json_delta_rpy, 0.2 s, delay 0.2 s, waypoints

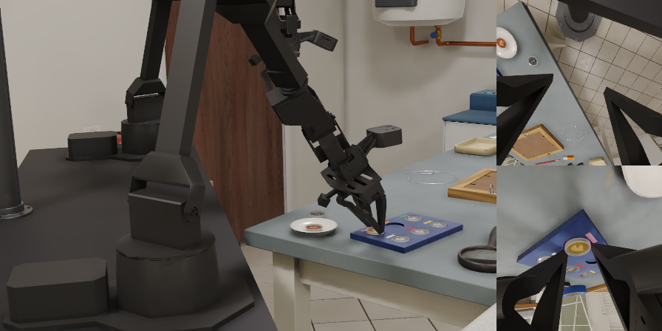R 419 -204 825, 49 10 -87, -19 98 1, 31. L 318 88 995, -3 -1 -100, -2 100 -1, 66. Camera 34 -1358 1211, 14 96 -23, 99 -16 -4

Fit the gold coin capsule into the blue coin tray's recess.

{"right": {"position": {"x": -0.1, "y": 0.0, "z": 0.0}, "rotation": {"roll": 0.4, "pitch": -0.1, "yaw": -0.6}, "grip": 0.62}, "left": {"position": {"x": 0.1, "y": -0.6, "z": -0.4}, "rotation": {"roll": -0.4, "pitch": -0.3, "yaw": -0.3}}}
